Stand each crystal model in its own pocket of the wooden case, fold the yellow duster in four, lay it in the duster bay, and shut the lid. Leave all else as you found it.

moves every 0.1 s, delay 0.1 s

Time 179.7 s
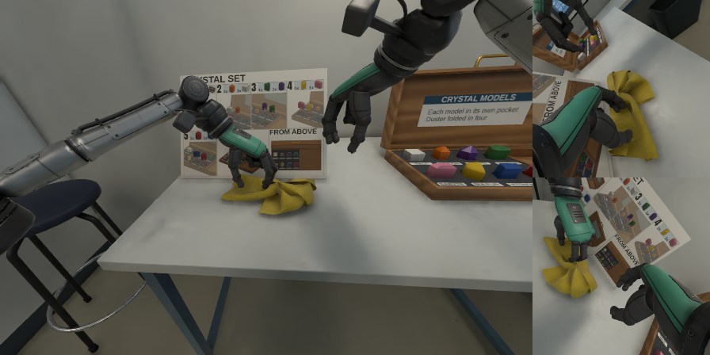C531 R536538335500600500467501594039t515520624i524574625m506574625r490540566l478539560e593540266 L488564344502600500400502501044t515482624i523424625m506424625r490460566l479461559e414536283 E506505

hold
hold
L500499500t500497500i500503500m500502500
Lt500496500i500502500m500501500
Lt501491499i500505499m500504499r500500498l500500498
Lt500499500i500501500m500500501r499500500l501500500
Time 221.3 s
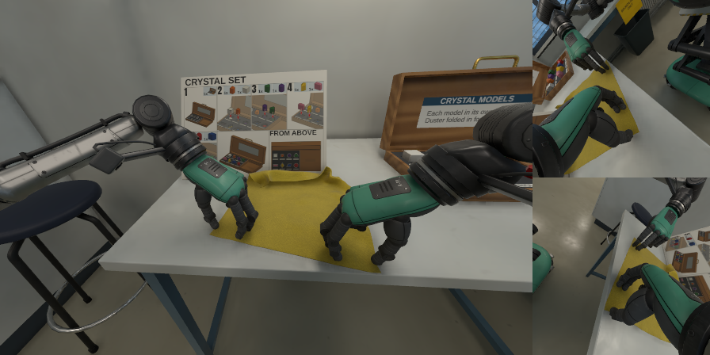C531 R532569296500600500405500530036t515522624i524573625m507573625r490540566l479539559e617545240 L478569314501600500405501530036t515478624i524427625m506427625r490460566l479461559e395542273 E506505

R497501502t501515497i499492499m499493499r500500497 L503501499t501485497i499508499r500500497
R497501502t501509498i500492499m500494499r500500497l501501497 L503502500t501490498i500508499m500506499r500500497l501499498
R497502501t500506499i500493499m500494499r500500497 L503501500i500507499m500505500r500500497l501499498
R500500500t500505499i500493499m500495499r500500497l500500498 L500500500t499511504i501498501m500496503r500500504l500501504
Rt500504499i499494499m500495500r500500497l500500498 Li501498501m500497503
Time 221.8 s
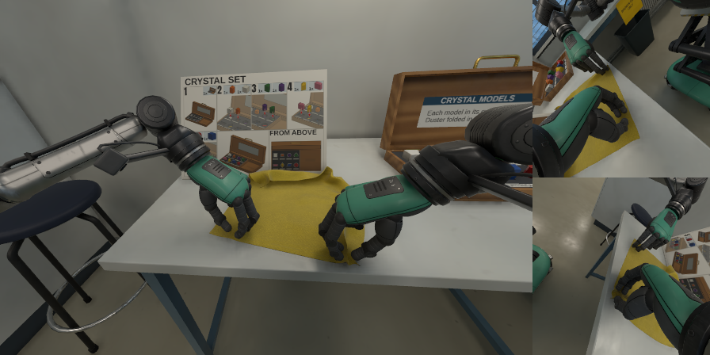C531 R531569297499600500405499530007t516541620i523564624m506562623r490540561l479540555e617545241 L480569313501600499405501530007t517459620i523437624m506438623r490460561l479460555e396542273 E506505

Rt500504499i499493499m500496500l500500498 Lt499503502i500500501m500500501r500499503l500501503
Rt500504499m500496499r500501498l500501498 Lt500489497i499506499m500506498r500499498l500499498
Rt500505499i500494499m500496499r500501498 Lt501483495i499509498m500508497r500500497l501500497
Rm500496499l500501499 Lm500507498r500500497l501499497
Rt500501500i500495499m500497500r500501499l500501499 Lt499512503i500501500m500497502r500500502l500500502
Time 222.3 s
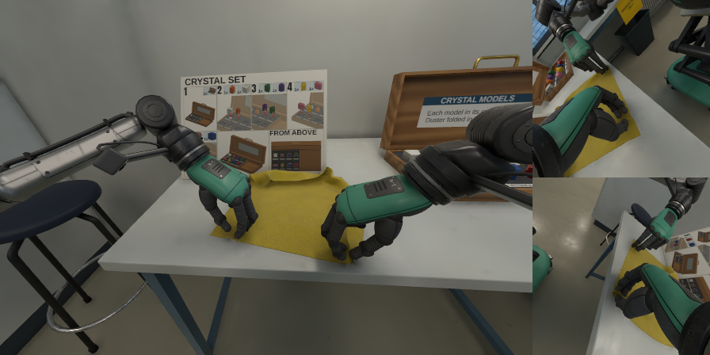C531 R531569297499600500405499530001t516543620i523560624m506559623r490541557l479540552e617545241 L480569313501600499405501530001t516455620i523438625m506441623r490460563l479461557e396542273 E506505

Rt501505499i499494499m500496499 Lt499522505i501490502m500489503r500500502
Rt501507498i499493499m500495499r499501499 L500498500t499526504i501481502m500483502l500500502
Rt501508497i499493498m500495498r499501499l500501500 L500497500i501480501m500486501r500500502l500500501
Rt502508497i499493498m499494498r500501499 L500496500t500510500i500484499
Rt502509497r500502499 L500495500t500504500i500496499m500498500
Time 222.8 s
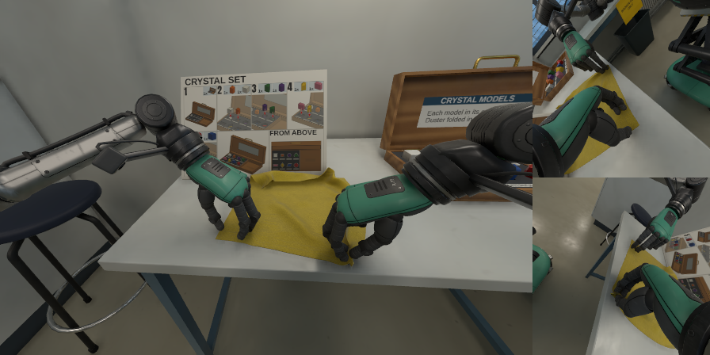C531 R531569297499600500405499530000t515543621i523557624m506557623r490542556l478542551e617545241 L479568313501600499405501530041t515480624i524422626m506425625r490460565l479461559e396542273 E506505

L500496500i500504500
Ri499493498m500494498 L499498500500500499500i500506501
Rt502510497 L498499500
L498499500i500502500
Rt502510496i499492497m500493497 L498498501
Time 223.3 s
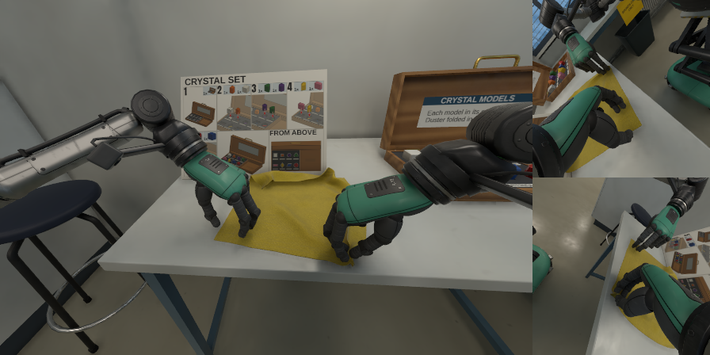C531 R531569297499600500405499530000t515544622i523557625m506557624r490543556l478542551e617545241 L479567313502600500405502530043t515482624i524424626m506425625r490460566l479461559e395542272 E506505

Rt502511496
L499499500
hold
hold
hold
Rm499492497 L502503498500498500500
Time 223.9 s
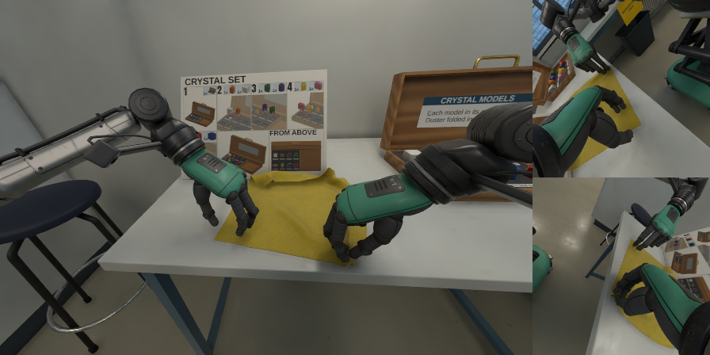C531 R531569297499600500405499530000t515544622i524557625m506557624r490543556l478542551e617545241 L478566313502600500405502530043t515482624i524425625m506425625r490460566l479461559e395542272 E506505

L506508493500496499500
L507509492499495499500
L504507495
L501505498t500499500
hold
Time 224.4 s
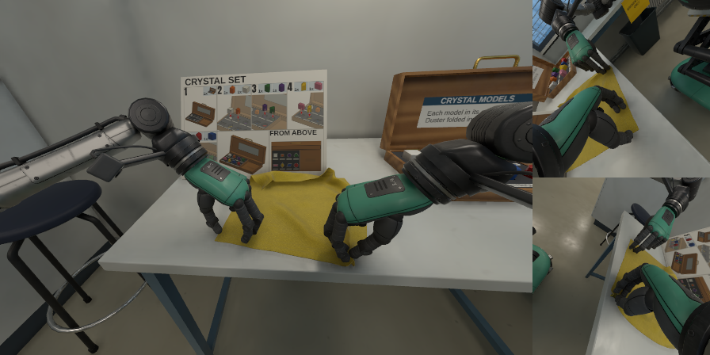C531 R531569297499600500405499530000t514544622i524556625m505556625r490543556l478542551e617545241 L481569311503600499403503525044t514484624i524425625m506425625r490460566l479461559e394543271 E506505

Lt501497500
Lt502497500
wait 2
L501505500t501498500
L502504500t502492499i499503499m500503499r500500499
L503504499t502485498i499507499m500506499r500500497l500500497
L504503499500500500500t502480496i499509499m500508498l501500497
L504503499t502483496i500508499m500508498r500500497
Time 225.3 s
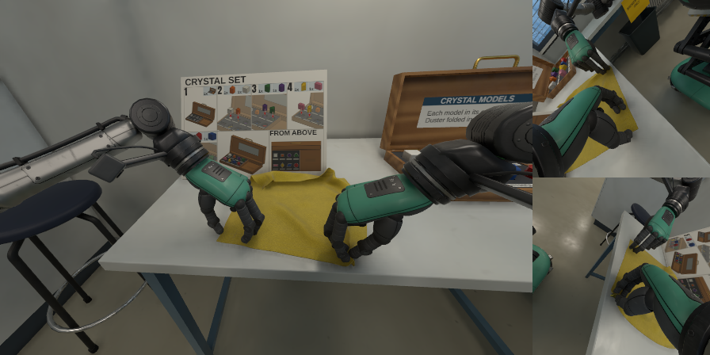C531 R531569297499600500405499530000t514544622i524556624m505556625r490543556l478542551e617545241 L481569311503600499403503525032t515476623i523429624m506429624r490460564l478461558e394543272 E506505

L503503500t501489497i500507499m500507498r500500497l501499498
L503503500t500493499i500506499m500506499r500500497l500500498
L503502499r500500497l500500498
L503503499t500496500i499504500m500504500r500500497l500500498
L503503499t500496499i500504500m500504500l500499498
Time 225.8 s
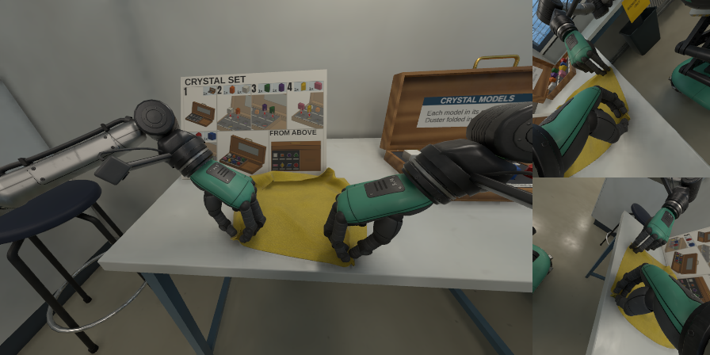C531 R531569297499600500405499530000t514544622i524556624m505556625r490543556l478542551e617545241 L483569310503600499403503525006t516460620i523439623m506439622r490460560l479460554e395543272 E506505

L503503500t500495499i500504500m500504500r500499498l500499498
Lt500494499i500504500m500504500r500499498l500499498
hold
Lt500493498i499505499m499504499r499499499l500499499
Lt501492498
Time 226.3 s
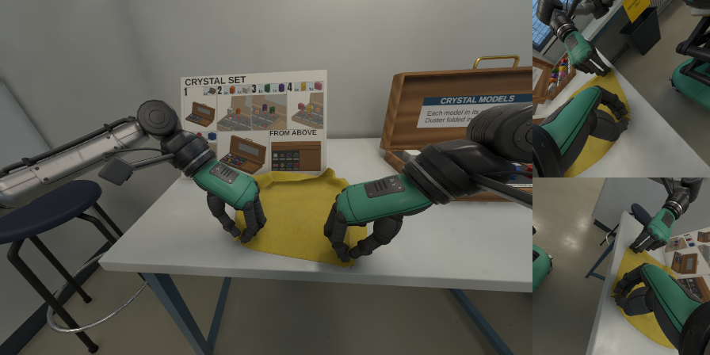C531 R531569297499600500405499530000t514544622i524556624m505556625r490543556l478542551e617545241 L484569310503600499403503525001t516459621i523442623m506443623r490459557l478459551e396543273 E506505

Li499505499m500504499r499499499
Li500506499m500504499r500498499
Lt500491497m500505499
hold
R500498500 L499501500i499506498m500505498
R500493500 L499496500t500490496i499507498m500505498
R500484500 L500486500m500505498
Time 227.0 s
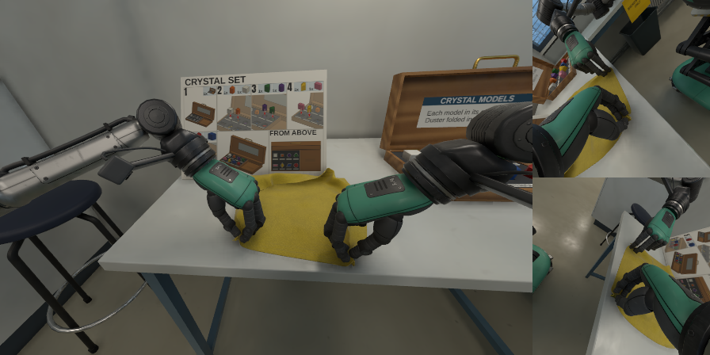C531 R531569297499600500405499530000t514544622i524556624m505556625r490543556l478542551e617545241 L484569310503600499403503525000t516459622i524443624m506444624r490457556l478458551e396543273 E506505

R500475500i498493498 L500475500t500490496
R500475499 L500474499t501489496m500504498
R500481500 L500481499
R500490500t503512495m500492496 L500489500i498506498m499505498
R500496500 Li498507498
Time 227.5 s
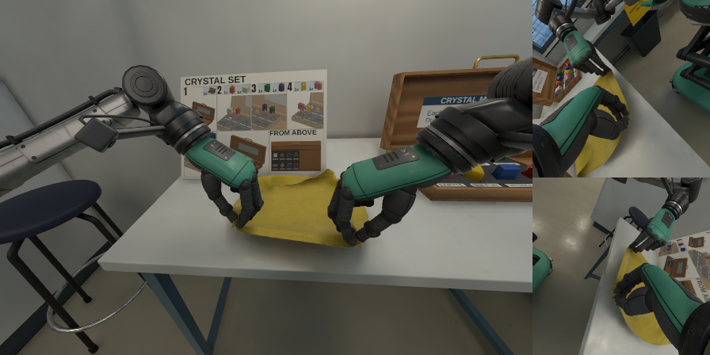C531 R531558297499600500405499530000t514543622i523555625m505555625r490543556l478542551e615542244 L484558310503600499403503525000t517458622i524444624m506446623r490457556l478458551e397539274 E506505

hold
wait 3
Lt501488495
L499501500
hold
hold
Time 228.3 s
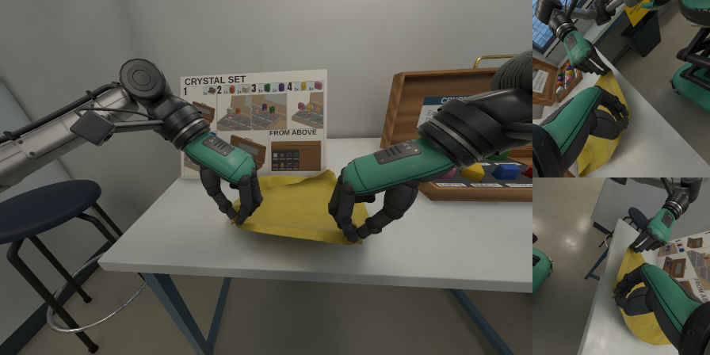C531 R531557296499600500405499530000t514543622i523555625m506555625r490543556l478542551e615542244 L484558310503600499403503525000t516458622i523445625m505447623r490457556l478458551e397539274 E506505

R500499499 L500499499
R500492498 L501492497500499500500
R501483497500499500500 L502483495500498501500
R503470495500498500500 L502469491500496501500e502484500
R504459493500498500500 L503458488501495501500e502478499
R505451492500498499500 L504451485501494501500e505476500
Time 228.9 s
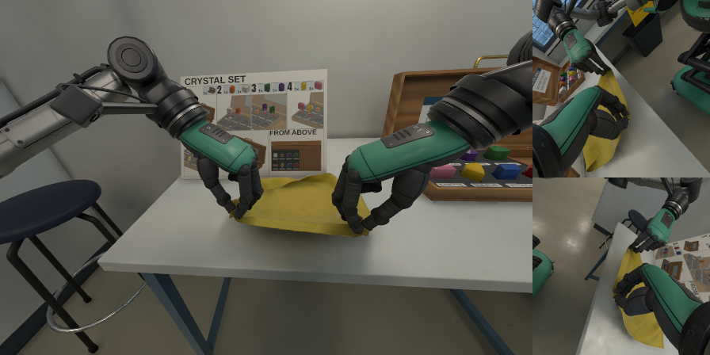C531 R532548295499600500404499528000t514543622i523555625m506555625r490543556l478542551e614538246 L485548307502600499402502521000t516458622i523445625m505447623r490457556l478458551e398533274 E506505

R505450491500498499500 L504449484500493501500e508475501
R505448492500498500500e490477509 L504447484500493501500
R505448492500497500500e489475508 L504447484500493501500
R504447491500497499500 L505447484500493501500
R504449490500498499500 L504448484500494501500
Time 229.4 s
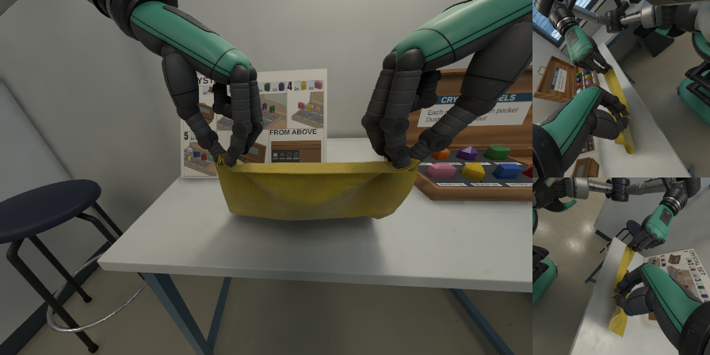C531 R535519291499600500403499523000t514543622i523554625m506555625r490543556l478542551e607525251 L487519298501600500400501509000t516458622i523445625m505447623r490457556l478458551e404518274 E506505

R504454489500498500500 L503453482501494501500
R503462486500498500500 L503462480501495501500
R501481481 L501481477500496500500e499486492
R500502478500499499500 L500502475
R499524481e517513487 L499523480500499500500
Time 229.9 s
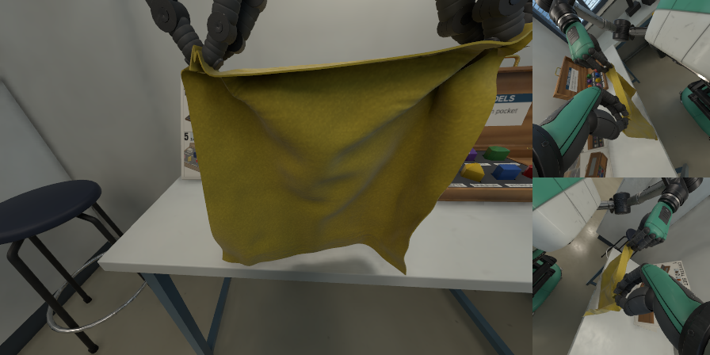C531 R536502283500600500402500520000t514543622i523554625m506555625r490543556l478542551e605518251 L488501288500600500400500500000t516458622i523445625m505447623r490457556l478458551e406510271 E506505

R499540488 L499540488
R500548496499500501500 L499548497
R501549504 L500548504e480523495
R502544514 L501544513
R502537524 L502537523
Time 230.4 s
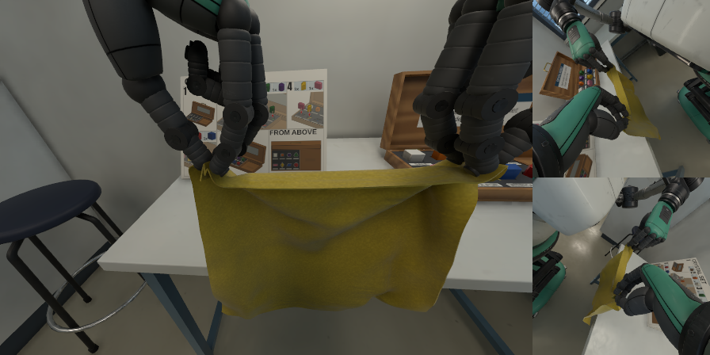C531 R536524280500600500402500520000t514543622i523554625m506555625r490543556l478542551e614531244 L488523284499600500400499499000t516458622i523445625m505447623r490457556l478458551e397521270 E506505

R503531534 L503531533
R504526540e496508508 L504526539
R504519542501500500500 L505519542501500499500
R504513544503500500500 L505513544502500499500e513505511
R504509546503500499500 L504508546e516500511
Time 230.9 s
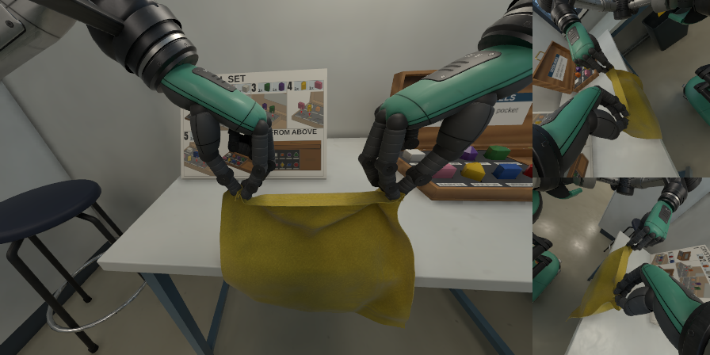C531 R538538300500600500402500520000t514543622i523554625m506555625r490543556l478542551e611536249 L490538304500600500400500499000t516458622i523445625m505447623r490457556l478458551e401528275 E506505

R504506547503500499500 L504506547503500500500e520499513
R504505548503500500500 L505506547e523500514
R504505548503500500500 L505506547503500500500e525500514
R505504548504500500500 L506505547503501499500e527498513
R504504547 L505505546503500499500
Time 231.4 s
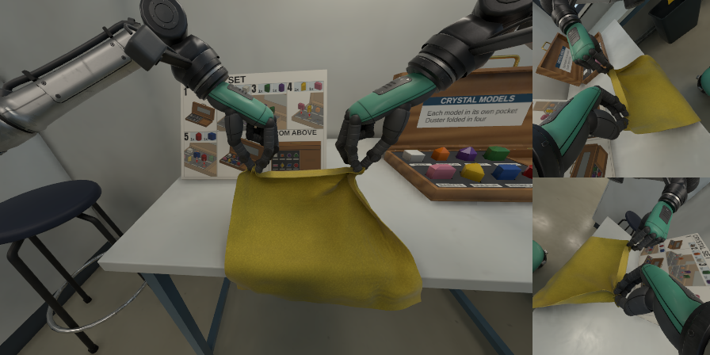C531 R540543326500600504402499519000t514543622i523554625m506555625r490543556l478542551e600535261 L493542331500600504400500499000t516458622i523445625m505447623r490457556l478458551e414528282 E506505

R504505546503501499500 L505505545503500500500
R503504542503501499500 L505504541503500500500
R503502531503500500500 L504502531
R502500520 L502500519502500499500
R501498509 L501499509
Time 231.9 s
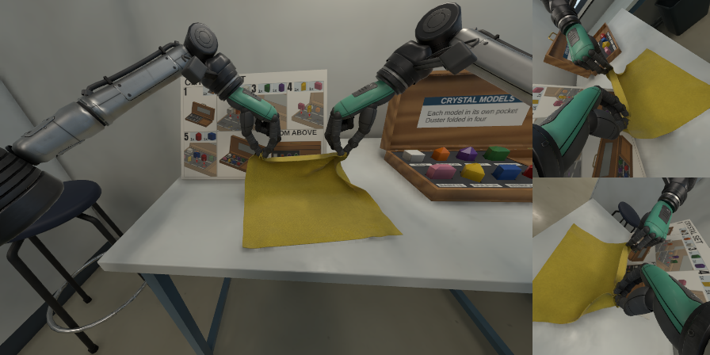C531 R543546347500600507402499520000t514543622i523554625m506555625r490543556l478542551e586532270 L495546351500600507400500499000t516458622i523445625m505447623r490457556l478458551e429527287 E506505

R500498502
hold
hold
hold
hold
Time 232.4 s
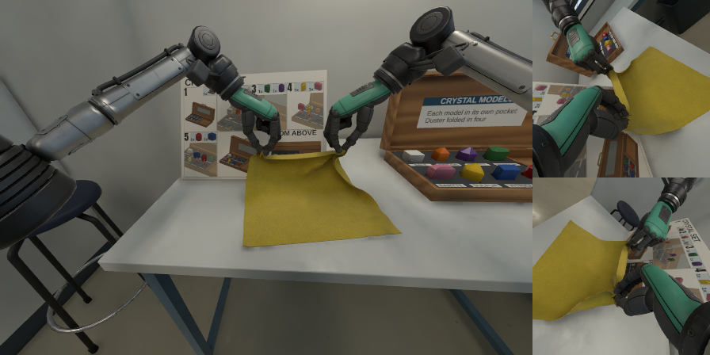C531 R543546348500600508402499520000t514543622i523554625m506555625r490543556l478542551e586532270 L495546353501600508400501499000t516458622i523445625m505447623r490457556l478458551e430527287 E506505

L500498499
L500497499
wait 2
L500500500
hold
R500499499 L500500499
R500498495 L501499494499499500500
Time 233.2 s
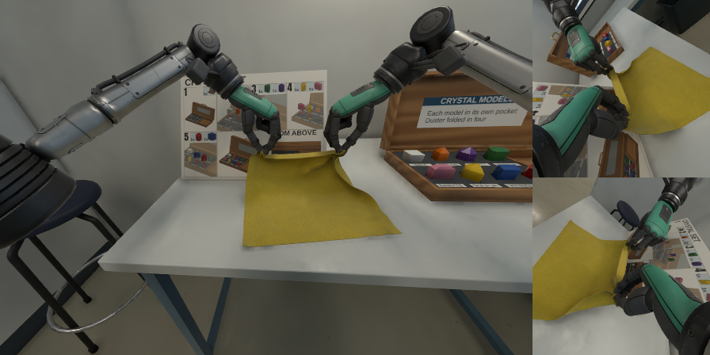C531 R543546348500600508402499520000t514543622i523554625m506555625r490543556l478542551e586532270 L495545353501600509400501499000t516458622i523445625m505447623r490457556l478458551e430527287 E506505

R502498489498498500500 L501499487498498500500
R503499480496496500500 L503500475497497501500e479501495
R505500473495496500500e518504490 L503501465495496501500e473501493
R505504467496496500500 L503504459495495500500
R504507464497495500500 L503508456496495500500
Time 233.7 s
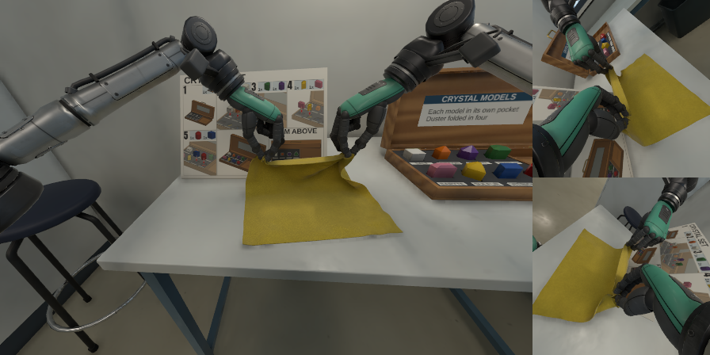C531 R545546336500600503401500514000t514543622i523554625m506555625r490543556l478542551e594534265 L497545338500600502400500493000t516458622i523445625m505447623r490457556l478458551e418528284 E506505

R503515463497496500500 L503515456498496500500
R503519464498497500500 L502519458499496500500
R502522467499497500500 L501522462499497500500e474507487
R501522470499497501500 L501522467500498500500
R501523475499498501500 L501522473500498500500m500505498
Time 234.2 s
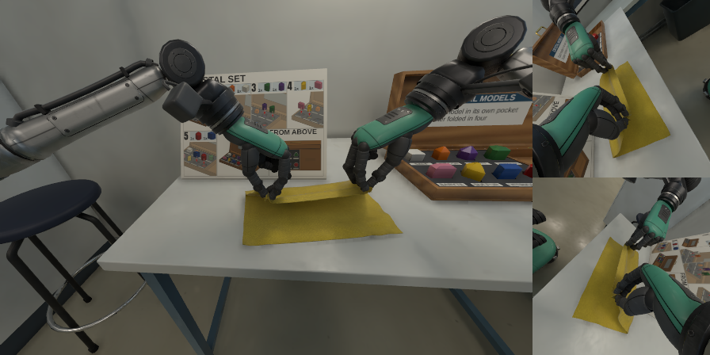C531 R546556318500600501400500508000t514543622i523554625m506555625r490543556l478542551e607543254 L498556317500600501401500487000t516458622i523445625m505447623r490457556l478458551e404533278 E506505

R501524480499498500500e514509483 L501523478
R501521487 L501521485
R501517492 L500517490i499507497
R500512495 L500513495
R500508498 L500507498
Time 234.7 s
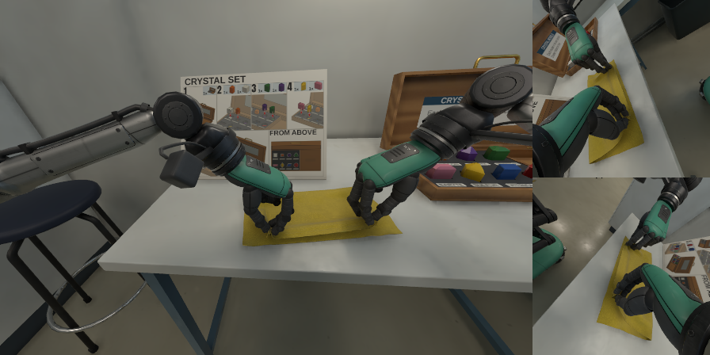C531 R546567311500600500400500506000t514543622i523554625m506555625r490543556l478542551e612547248 L498566309499600500401499485000t516458622i523445624m505447623r490457556l478458551e400537276 E506505

L500503499
L500501499500499500500
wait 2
Lt501488496i499507498
Rt502504498i500500499m500499498r500499502l501499501 Lt500496498i500501499m501498499r500501502l500501501
Rt501487502i501513501m501512501r500499503l501499503 Lt499513502i500488501m501485502r500503503l501501504
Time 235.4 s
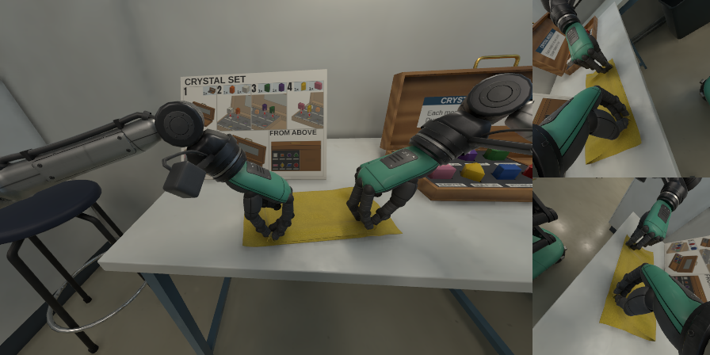C531 R546567311500600500400500506000t514543622i523554625m506555625r490543556l478542551e612547248 L498567309499600500401499484000t516458622i524445625m505447623r490457556l478458551e399537275 E506505

Rt501473502i501521501m501522501r500498508l501497506 Lt499526502i500479501m501480502r500502508l501502507
Rt500472502i500520501m500521501r500498505l501498506 Lt499527502i500480501m500479502r500501505l500501504
Ri500514500m500513500r500499503 Li500487500m500486501r500500503
Ri500506500r500500502l500500502 Lt500507500m500493500r500500502l500500502
Rt500498500r500500502l500500502
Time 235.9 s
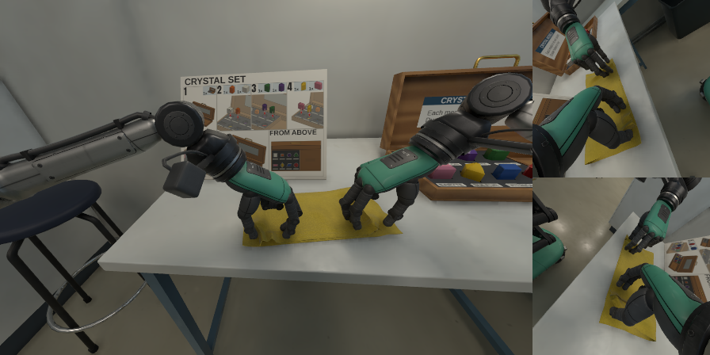C531 R546567311500600500400500506048t515515624i524578626m506579625r490541563l479539558e612547248 L498567309499600500401499484048t515485624i524422626m506422626r490460563l478460557e399537275 E506505

Rr500500502 Li500499500r500500502
R500500499r500500502 Lr500500502
Ll501501501
Rr500499501
hold
R501499500 L498500500
R503499500 L497500500
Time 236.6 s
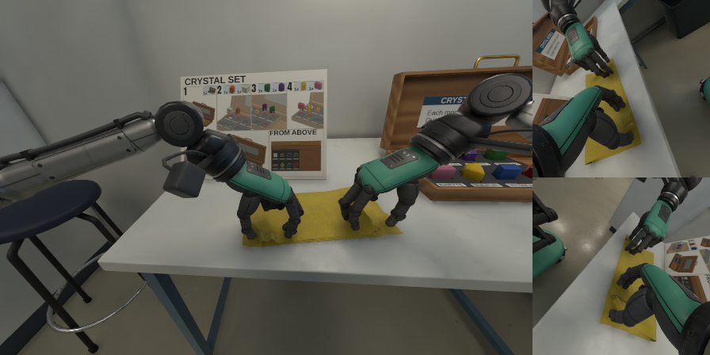C531 R546567311500600500400500506050t515514624i524579626m506579625r490540566l479539560e612547248 L498567309499600500401499485050t515486624i524421625m506421625r490460566l479461560e399537275 E506505

R503499500 L497499500
R503500500 L497499499
R504500500 L496500499
R504499500 L496499500
R503496500 L496496500
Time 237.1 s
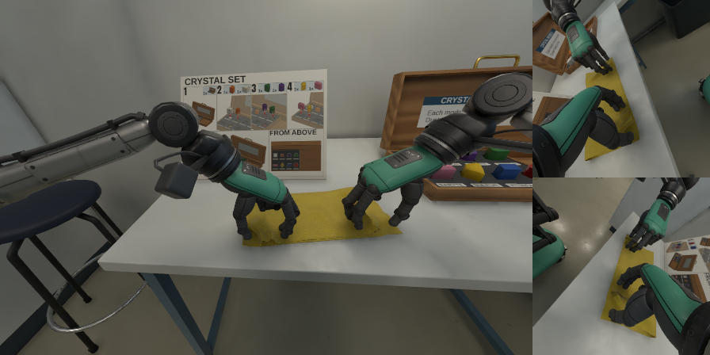C531 R548567311500600500400500506050t515514624i524579626m506579625r490540566l479539560e613547247 L496567309499600500401499484050t515486624i524421625m506421625r490460566l479461560e398537274 E506505

R501492500 L497492499
R497483500 L499482499
R492475501501499500500t500498500i500502500m500502500 L499472501
R482474505500498500500t500494500i500506500m500506500 L493467503500496500500e500485498
R472478510500497501500 L485466507500490500500e494484493
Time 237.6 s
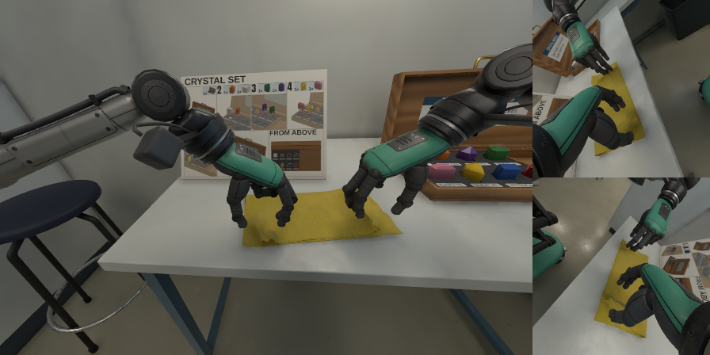C531 R545558313500600500400500505054t515512624i524581626m506581625r490540566l479539560e609544252 L494556309500600500402500482050t515486624i524421625m506421625r490460566l479461560e398533274 E506505

R462487515500495501500 L474469512500483500500e488487488
R456497519500494500500e469493530 L464473516500478500500e483490483
R460506518500495500500e472496524 L458475519500475500500
R469513514501496501500 L456476520501473500500
R481519509 L457476519501473500500
